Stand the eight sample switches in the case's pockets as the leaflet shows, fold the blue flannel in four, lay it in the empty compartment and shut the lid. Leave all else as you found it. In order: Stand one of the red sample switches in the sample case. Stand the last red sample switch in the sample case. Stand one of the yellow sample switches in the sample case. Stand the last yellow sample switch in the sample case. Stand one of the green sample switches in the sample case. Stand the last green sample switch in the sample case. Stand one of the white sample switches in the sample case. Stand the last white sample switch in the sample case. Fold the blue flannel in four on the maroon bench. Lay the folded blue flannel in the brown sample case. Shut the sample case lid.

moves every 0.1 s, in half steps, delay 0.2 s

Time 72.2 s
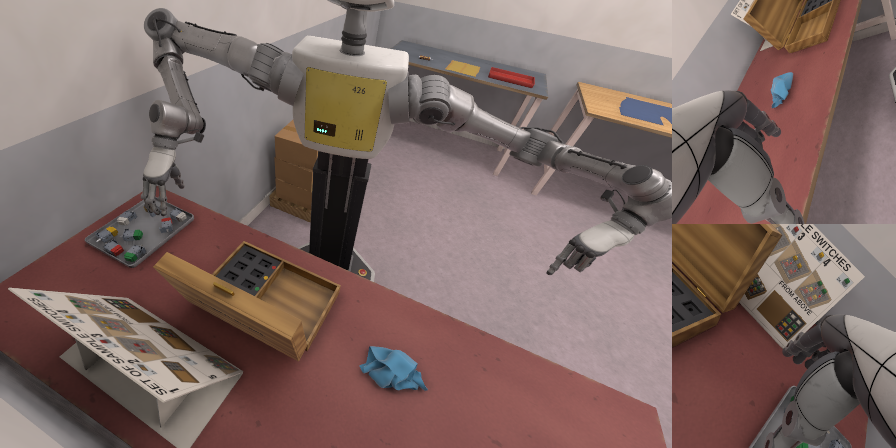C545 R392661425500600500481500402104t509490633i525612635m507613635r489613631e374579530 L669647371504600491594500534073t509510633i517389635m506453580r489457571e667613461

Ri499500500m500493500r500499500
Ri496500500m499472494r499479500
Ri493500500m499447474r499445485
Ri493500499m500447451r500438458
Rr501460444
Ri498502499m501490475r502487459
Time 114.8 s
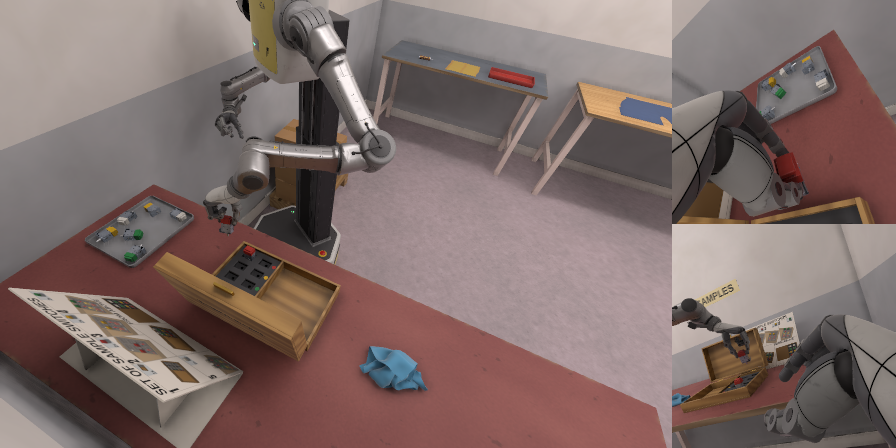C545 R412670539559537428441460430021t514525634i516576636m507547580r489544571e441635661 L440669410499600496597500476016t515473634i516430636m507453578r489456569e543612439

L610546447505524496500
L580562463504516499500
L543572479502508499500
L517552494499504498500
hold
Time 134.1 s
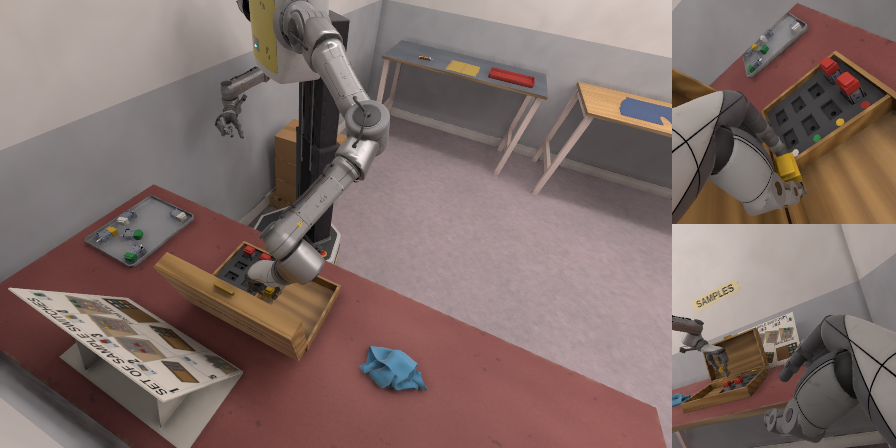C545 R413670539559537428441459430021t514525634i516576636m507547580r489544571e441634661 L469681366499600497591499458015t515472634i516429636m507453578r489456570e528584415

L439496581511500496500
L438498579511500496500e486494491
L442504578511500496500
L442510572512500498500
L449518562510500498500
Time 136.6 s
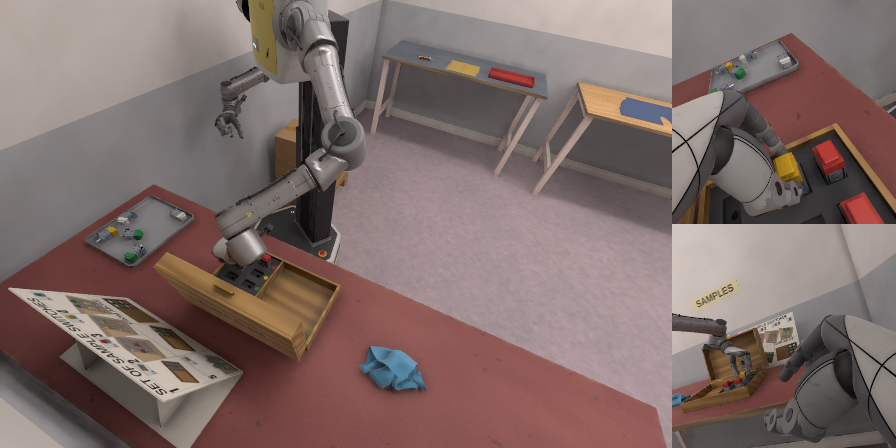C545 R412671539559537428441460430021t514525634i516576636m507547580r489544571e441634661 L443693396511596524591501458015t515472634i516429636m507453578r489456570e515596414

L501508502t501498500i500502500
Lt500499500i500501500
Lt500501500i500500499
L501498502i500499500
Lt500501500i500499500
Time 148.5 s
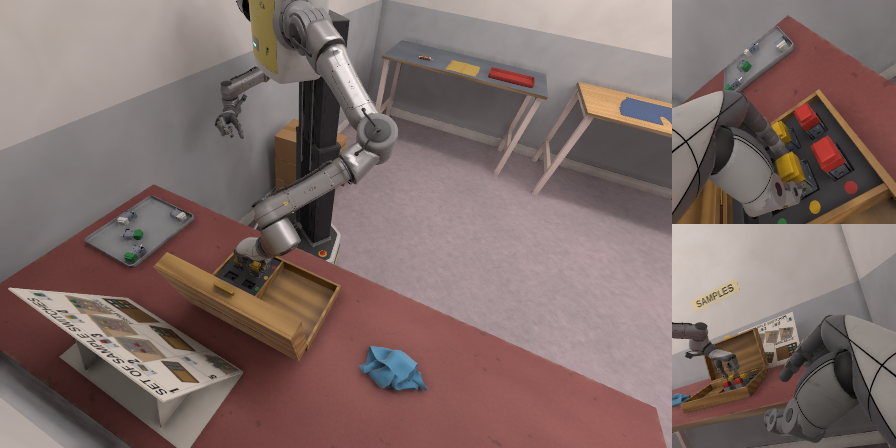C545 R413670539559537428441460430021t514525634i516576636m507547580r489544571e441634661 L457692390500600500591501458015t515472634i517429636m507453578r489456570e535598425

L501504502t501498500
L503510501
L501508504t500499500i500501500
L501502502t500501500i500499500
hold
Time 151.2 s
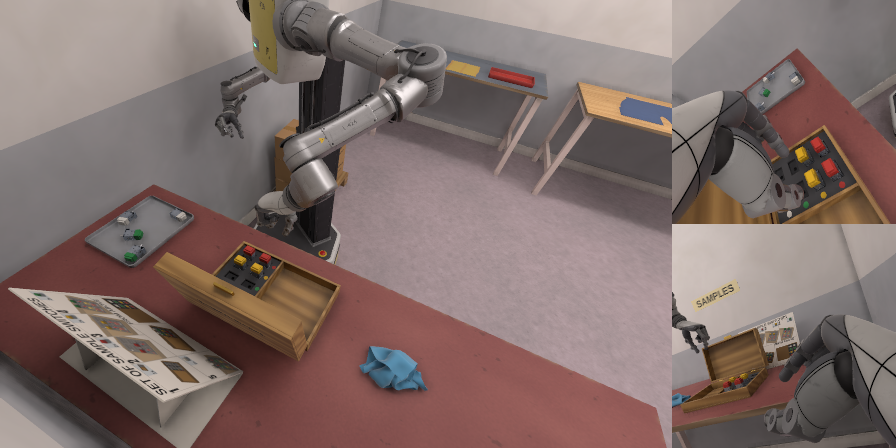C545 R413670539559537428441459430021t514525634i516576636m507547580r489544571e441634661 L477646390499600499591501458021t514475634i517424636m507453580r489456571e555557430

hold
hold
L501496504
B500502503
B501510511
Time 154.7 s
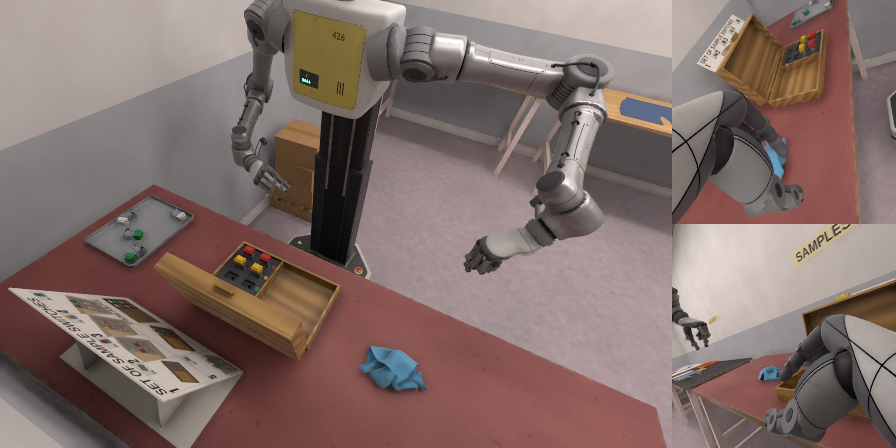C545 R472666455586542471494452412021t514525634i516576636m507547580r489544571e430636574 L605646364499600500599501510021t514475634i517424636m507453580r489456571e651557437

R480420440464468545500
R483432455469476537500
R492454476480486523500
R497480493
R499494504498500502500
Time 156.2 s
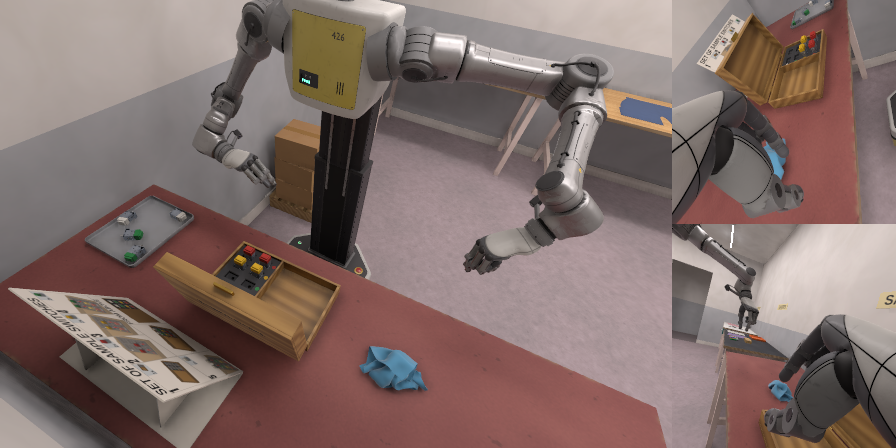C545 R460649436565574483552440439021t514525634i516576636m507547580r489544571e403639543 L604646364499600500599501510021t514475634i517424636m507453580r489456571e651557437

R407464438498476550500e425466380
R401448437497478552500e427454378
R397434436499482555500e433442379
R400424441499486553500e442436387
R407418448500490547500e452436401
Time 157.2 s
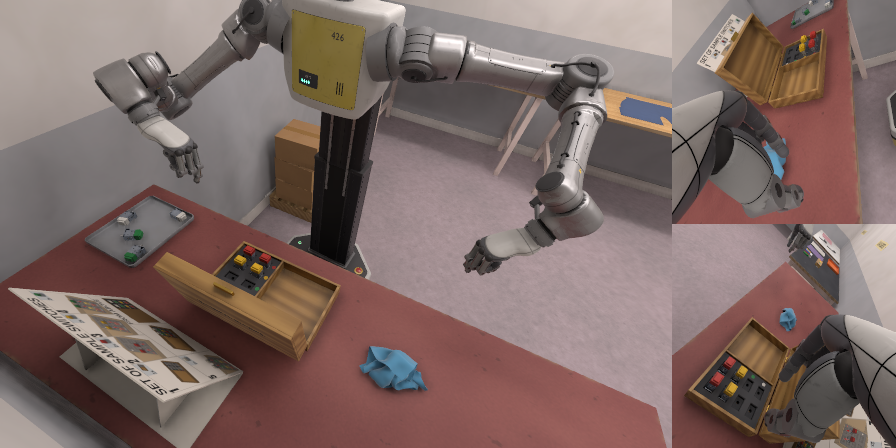C545 R415622408499600491591498459021t514525634i516576636m507547580r489544571e376615494 L604646364499600500599501510021t514475634i517424636m507453580r489456571e651557438

hold
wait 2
E491501
E468504
E434509
E402514
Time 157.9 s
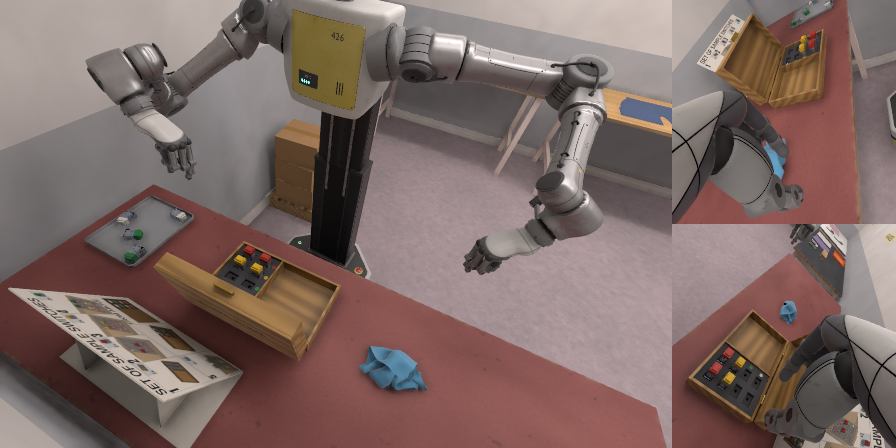C545 R414621407496599491591500459021t514525634i516576636m507547580r489544571e376614492 L604646364499600500599501510021t514475634i517424636m507453580r489456571e651557438

E383518
E382518
E401515
E435510
hold
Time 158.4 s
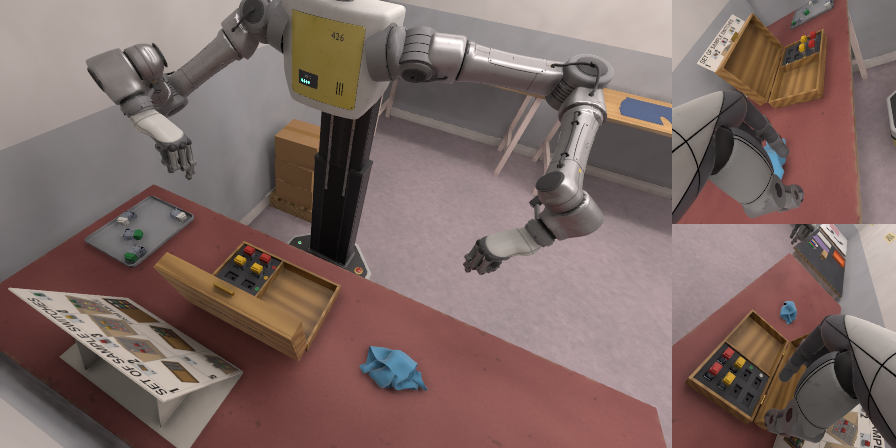C545 R414621407496599491591500459021t514525634i516576636m507547580r489544571e376614492 L604646364499600500599501510021t514475634i517424636m507453580r489456571e651557438

hold
hold
hold
hold
hold
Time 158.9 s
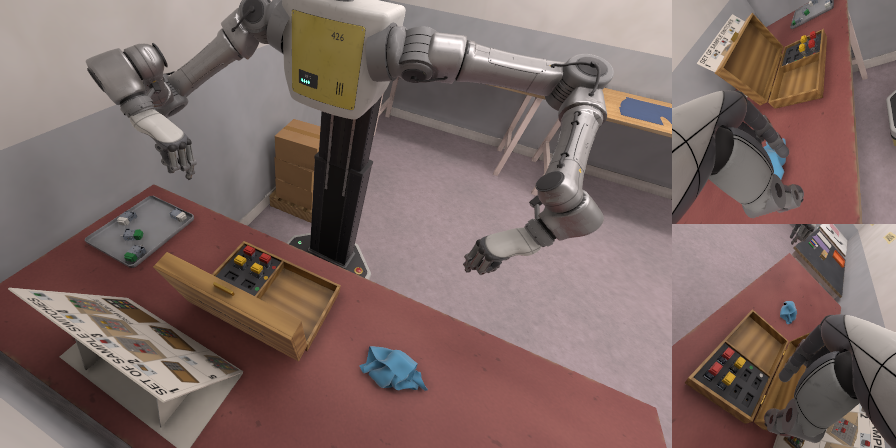C545 R414621407496599491591500459021t514525634i516576636m507547580r489544571e376614492 L604646364499600500599501510021t514475634i517424636m507453580r489456571e651557438

R494552513500516500500
R489606520500530500500
R487632529500538500500e549578585
R487632529498540501500e557576582
R486632527498540501500e563570581
R480628525498538501500e563560577
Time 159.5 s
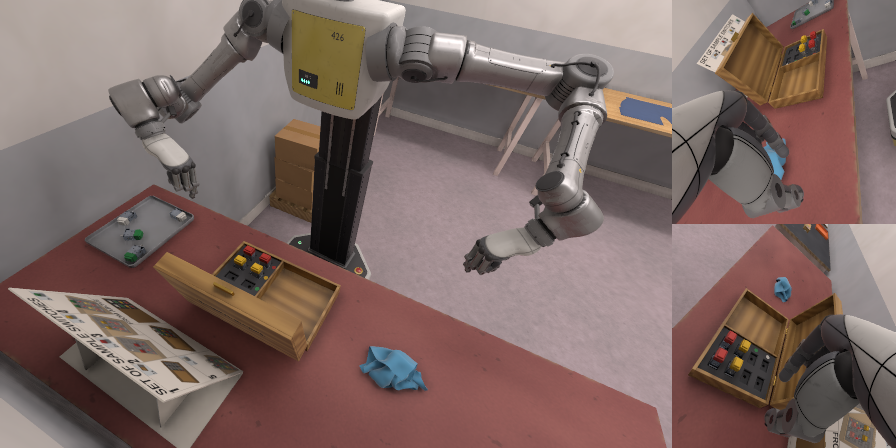C545 R411645411494600493579500438021t514525634i517576636m507547580r489544571e384627508 L604646364499600500599501510021t514475634i517424636m507453580r489456571e651557438

R445602529497538502500e547540572
R409576534496538505500e528520567
R383558538497538506500e513506557
R377552539499536505500e509500543
R378554534499534503500
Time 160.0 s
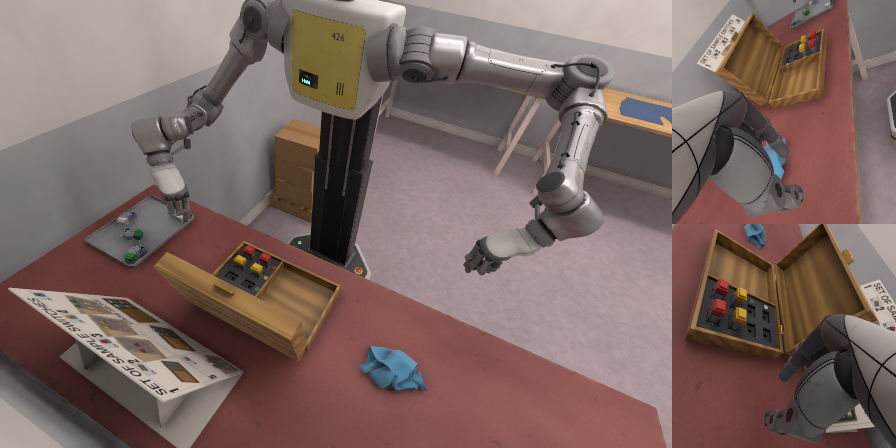C545 R394669418491599494554500416021t514525634i517576636m507547580r489544571e393636525 L604646364499600500599501510021t514475634i517424636m507453580r489456571e651557438

R383560529499534503500
R383566526498532504500
R385570525498530504500
R387572524499528503500
R396570521499524503500
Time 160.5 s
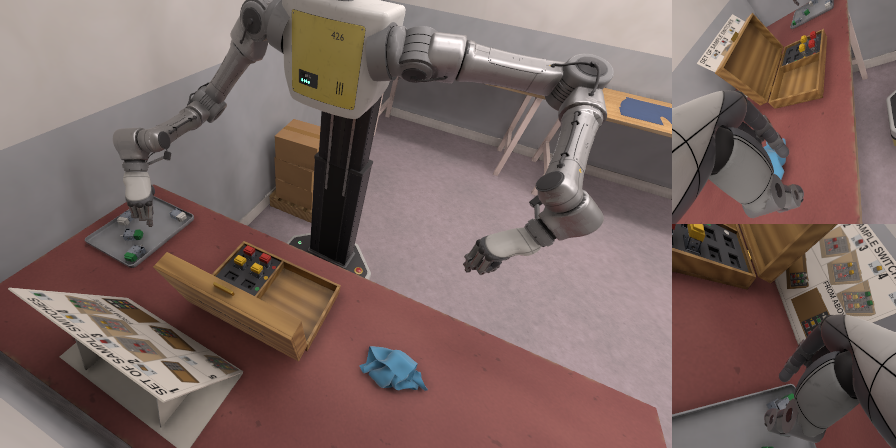C545 R364685424488599496528500404021t514525634i517576636m507547580r489544571e394636530 L604646364499600500599501510021t514475634i517424636m507453580r489456571e651557438

R432544514499516503500
hold
hold
hold
hold
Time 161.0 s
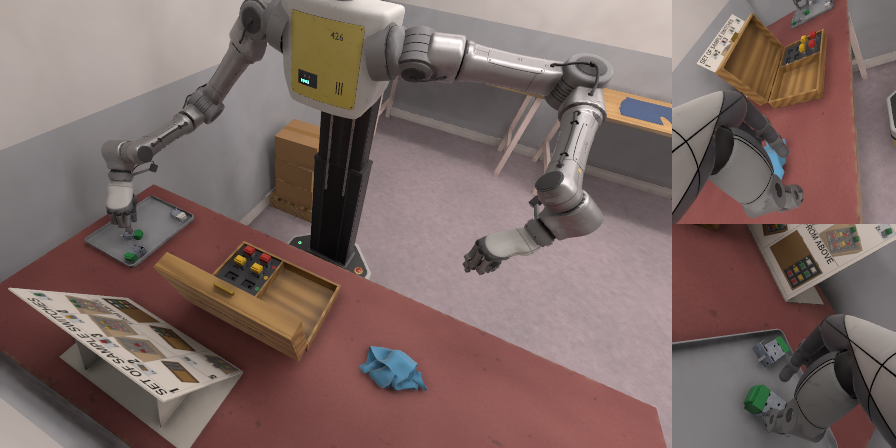C545 R350695427487599498516500401021t514525634i517576636m507547580r489544571e393635527 L604646364499600500599501510021t514475634i517424636m507453580r489456571e651557438

hold
R498502501
hold
R500500500
hold
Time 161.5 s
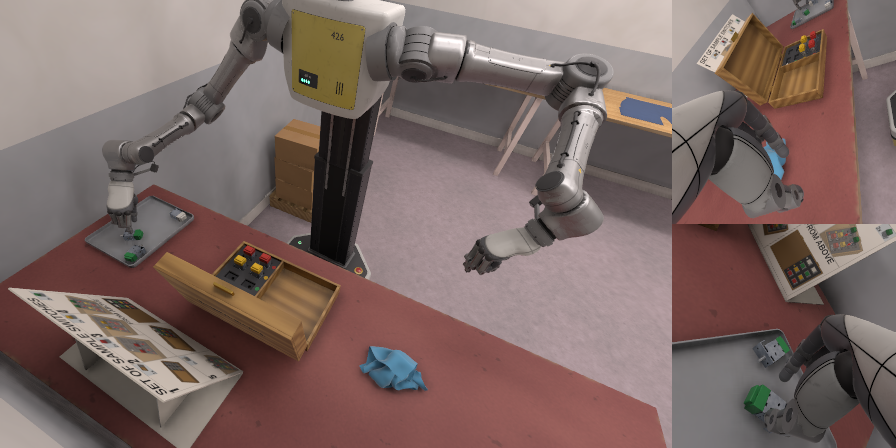C545 R350695427487599498516500401021t514525634i517576636m507547580r489544571e393636527 L604646364499600500599501510021t514475634i517424636m507453580r489456571e651557438

hold
R499498503
R499510503t500498500i500502500
R501530502500498500500
R503546501
R502552499e516514479
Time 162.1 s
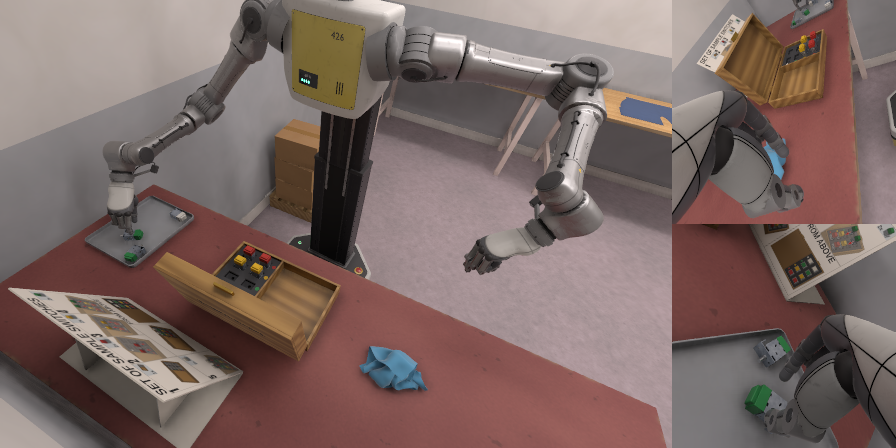C545 R350698427487599498517500401023t514524634i517578636m507547580r489544571e394636526 L604646364499600500599501510021t514475634i517424636m507453580r489456571e651557438

R501540502t501504500i500495500
R499520503t501508500i499494500
Ri499494500
Ri500493500
Rt500500499i501496499
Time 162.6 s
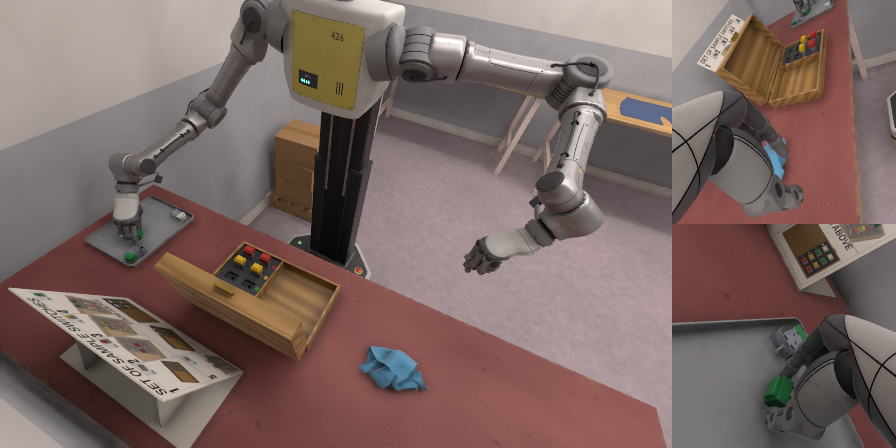C545 R350706426487599498517500401015t515529634i516573636m507547580r489544571e396638523 L604646364499600500599501510021t514475634i517424636m507453580r489456571e651557438

Rr500500499
R501486502t500501500m500500499
R501462502r500500499
R499442503r500500499
R499436503
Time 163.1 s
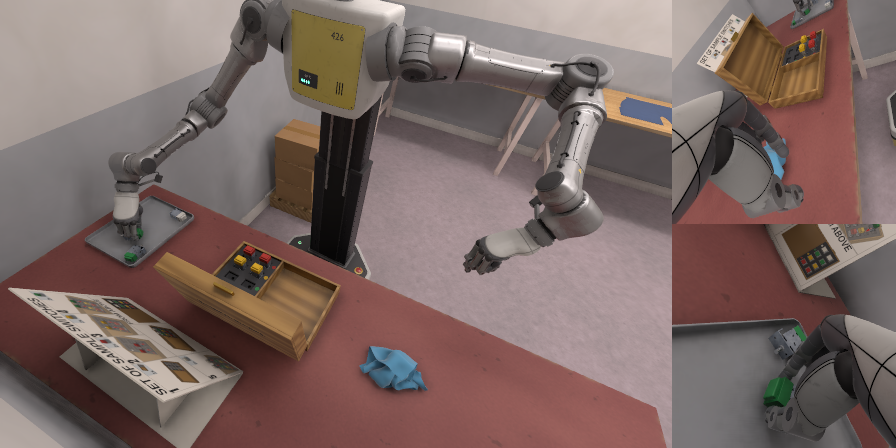C545 R350703426487599498517500401015t515528634i517571635m507547579r489544570e396638524 L604646364499600500599501510021t514475634i517424636m507453580r489456571e651557438

R503436501500498500500
R510436497
R526430489500494500500
R552420479500490500500
R578420466500484500500e496498489
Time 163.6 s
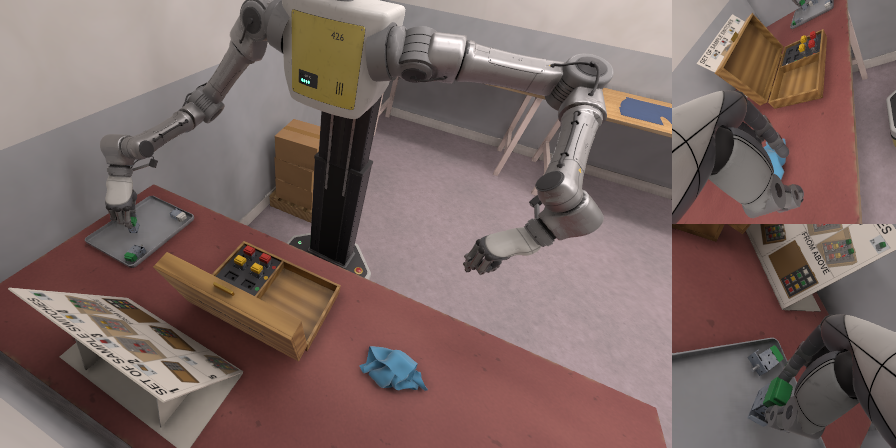C545 R353686425486599497519500402015t515528635i517571635m507547579r489544570e392634528 L604646364499600500599501510021t514475634i517424636m507453580r489456571e651557438

R599426456501478497500e497502474
R612438451501472497500e497502463
R619450447501468497500e498502453
R623462445501466497500e502504443
R626472443501462495500e503504433
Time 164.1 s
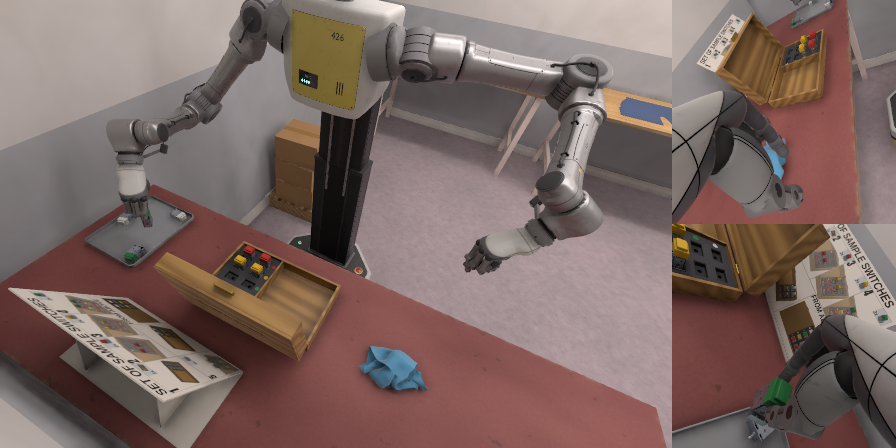C545 R378669414487599495538500408015t515528635i517571635m507547579r489544570e392635522 L604646364499600500599501510021t514475634i517424636m507453580r489456571e651557438

R628482442501460495500e507504424
R628492442503460494500e513504419
R628502442503462494500e519504413
R625510441503462494500e526502409
R623520440505462493500e533502406
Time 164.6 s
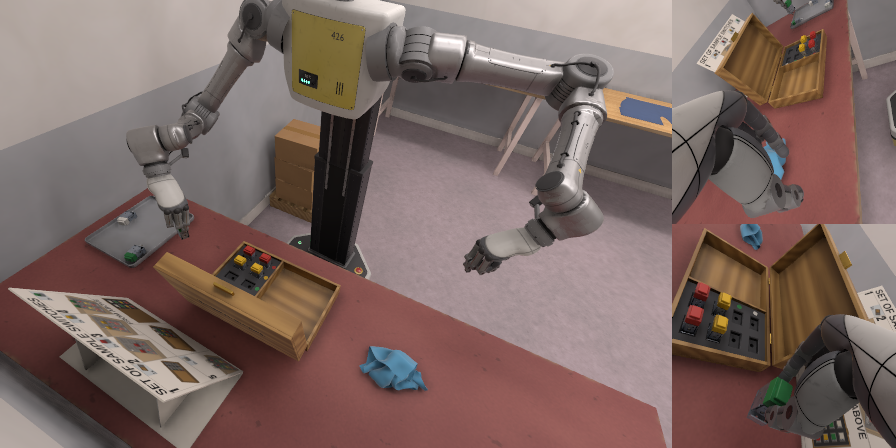C545 R412665399492600494567501426015t515528635i517571635m507547579r489544570e395636503 L604646364499600500599501510021t514475634i517424636m507453580r489456571e651557438

R623526440505464493500e540500402
R623534440506466494500e548498403
R620538440506468494500e555492403
R599552452504474495500e556494421
R564570470502484496500e549502453
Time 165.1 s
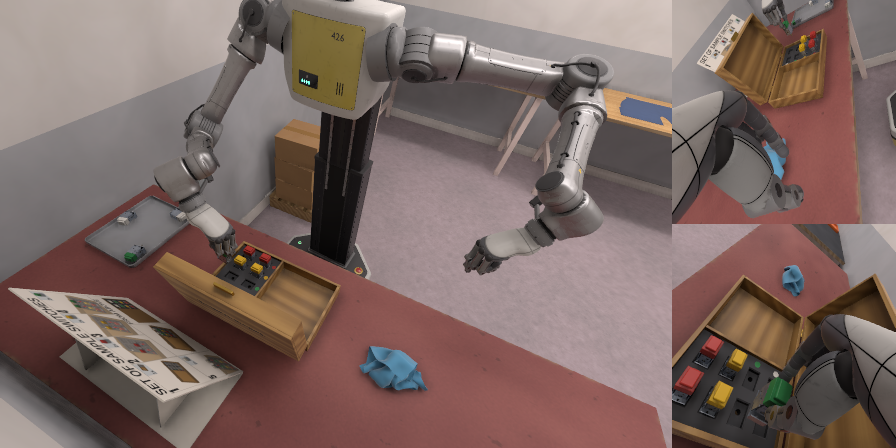C545 R444673384498600499587501451015t515528635i517571635m507547579r489544570e406635479 L604646364499600500599500510021t514475634i517424636m507453580r489456571e651557438

R530566487
R509534499499498498500
R498508504
hold
hold
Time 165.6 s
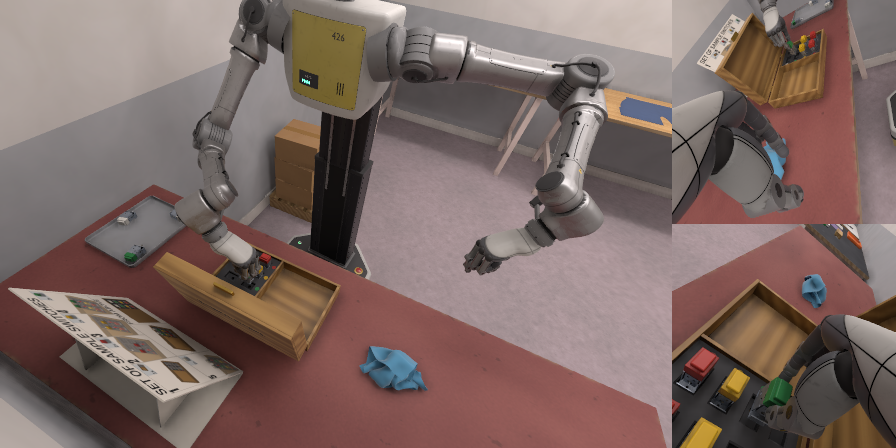C545 R453685380500600501591500458015t515528635i517571635m507547579r489544570e413636473 L604646364499600500599501510021t514475634i517424636m507453580r489456571e651557438

R501510497
R501520495
R498524497499502498500
R498520501
R498520504
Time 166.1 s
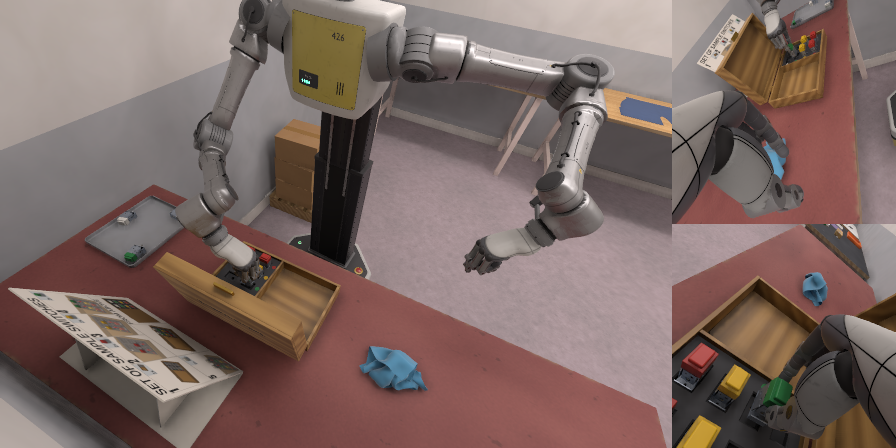C545 R453689378500600500590500457015t515528635i517571635m507547579r489544570e414636472 L604646363499600500599501510021t514475634i517424636m507453580r489456571e651557438

R500518504498500501500
R500510504
hold
hold
hold
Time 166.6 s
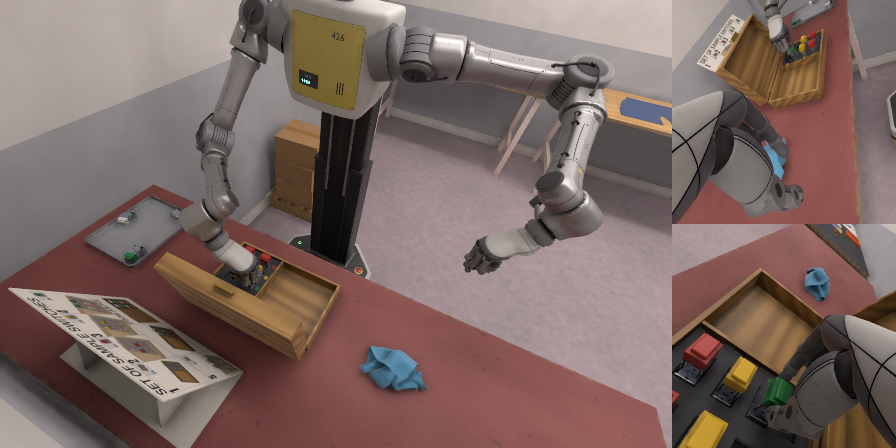C545 R453693379500600500590500457015t515528635i517571635m507547579r489544570e415637473 L604646364499600500599501510021t514475634i517424636m507453580r489456571e651557438

hold
hold
R499496503
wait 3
R499504503
R499510503i500499500m500500499
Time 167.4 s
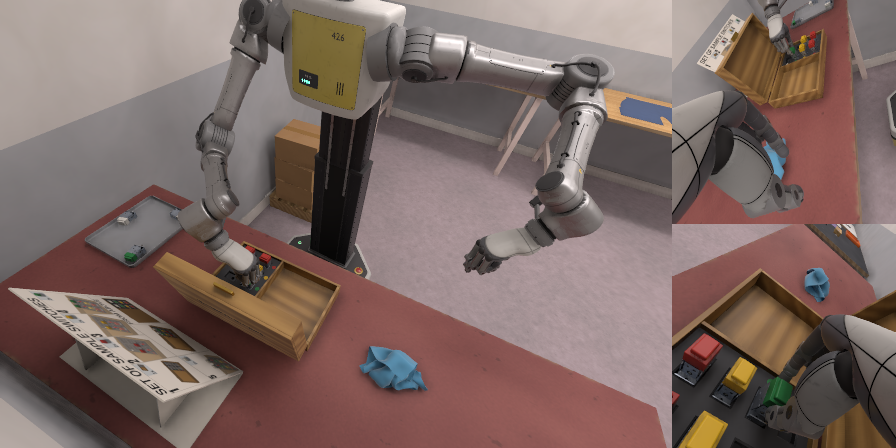C545 R453692379500600500590500457015t515528635i517571635m507547579r489544570e415637473 L604646364499600500599501510021t514475634i517424636m507453580r489456571e651557438

Rt500501500i500499500m500500499
Rt500499500i500501500m500500501
Rm500500501
R499500503t500499500
Rt500499500i500502500
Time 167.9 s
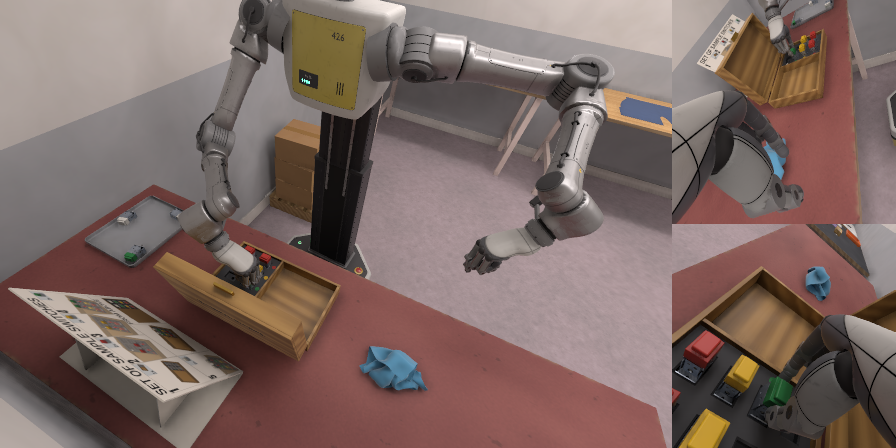C545 R453694379500600500590499457016t515527635i517572635m507547579r489544570e416637473 L604646364499600500599501510021t514475634i517424636m507453580r489456571e651557438

Rt500497500i500504500
hold
Rt500499500r500500501
Rm500500501
Rr500500501
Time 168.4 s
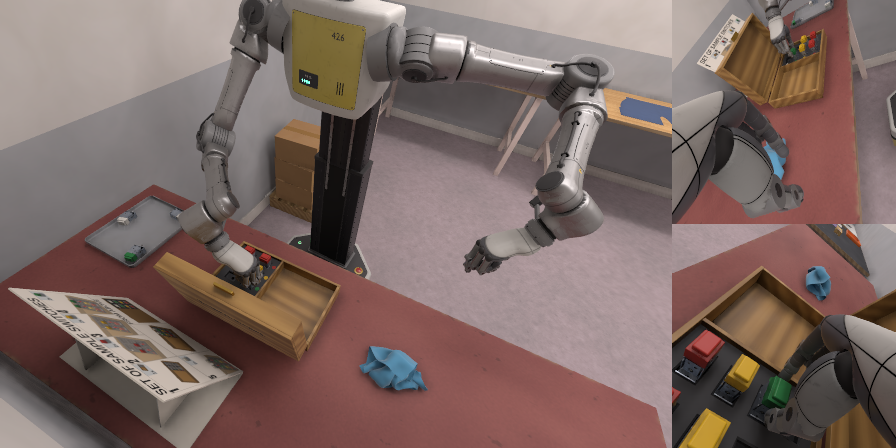C545 R453694379500600500590499457021t514524635i517576635m507548579r489544570e416637473 L604646364499600500599501510021t514475634i517424636m507453580r489456571e651557438

Rr500500501
R499496503i499500500
hold
R499488503
R499440503500498500500
R495392503500502500500
R478382513498522501500
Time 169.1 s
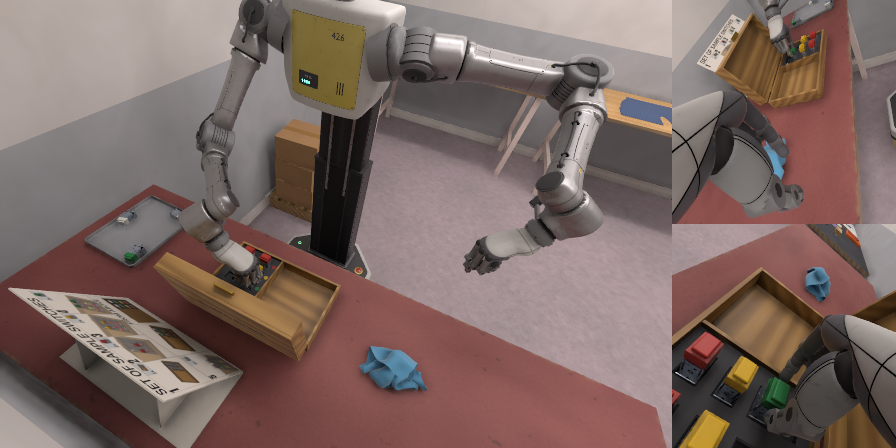C545 R453689379500600500590500457021t514525635i516576635m507547580r489544571e414637473 L604646364499600500599501510021t514475634i517424636m507453580r489456571e651557438

R457402525499546503500
R439420531498560504500e491524556
R429426530495566503500
R425432530496570505500
R419436528499570505500
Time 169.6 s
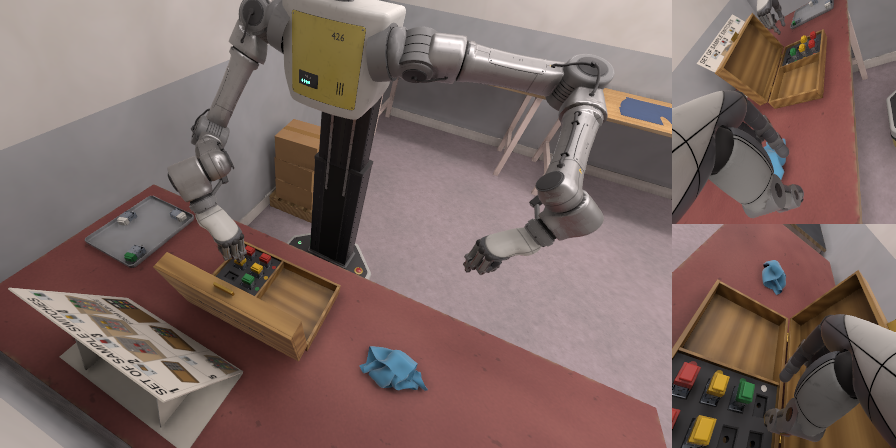C545 R442665383498600497567500426021t514525635i516576635m507547580r489544571e409639483 L604646364499600500599501510021t514475634i517424636m507453580r489456571e651557438

R416442526499568505500
R411448526499568505500
R407460527500570507500
R402470527501570506500
R399482526501570506500e517506497
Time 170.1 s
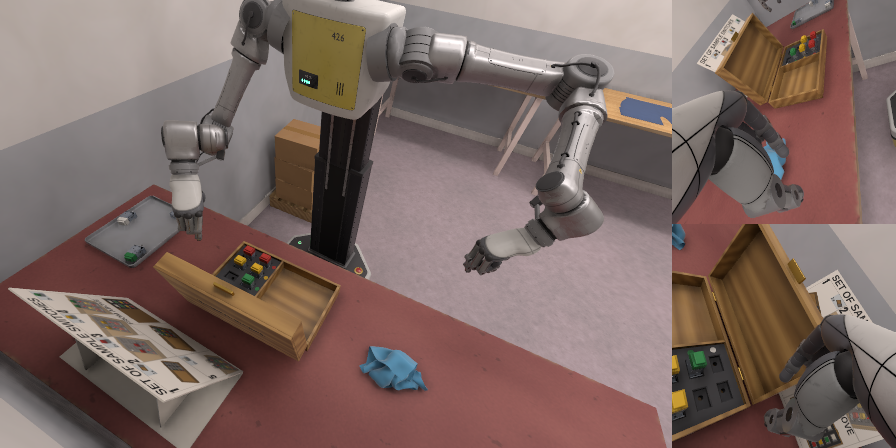C545 R420651389492600499512500401021t514525635i516576635m507547580r489544571e410642490 L604646364499600500599501510021t514475634i517424636m507453580r489456571e651557438

R398496524501570506500
R400514523501570506500
R402528522503568505500
R405540523503568505500
R408550521503570505500
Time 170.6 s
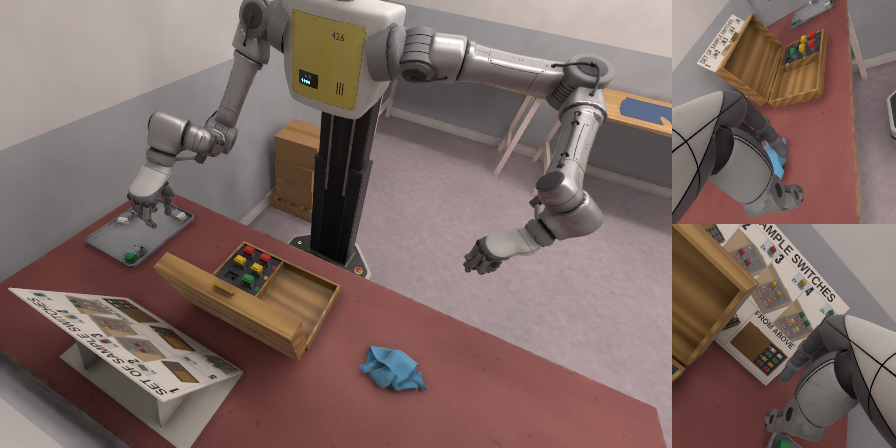C545 R394651395491599506452501412021t514525635i516576635m507547580r489544571e414644490 L604646364499600500599501510021t514475634i517424636m507453580r489456571e651557438

R413564521502570503500
R419572519502570503500
R423580519502568503500e507494475
R428584519500568504500e486486476
R430586520500570504500e485482467
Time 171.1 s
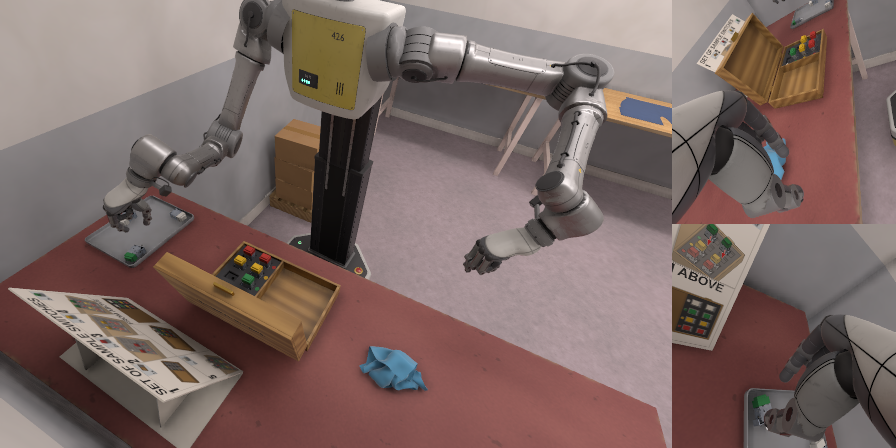C545 R372668399496599513410502456021t514525635i516576635m507547580r489544571e418644485 L604646364499600500599501510021t514475634i517424636m507453580r489456571e651557438

R435588519499570503500e497478451
R440592516501568502500e502470436
R449588516501564502500
R468554512499542503500
hold
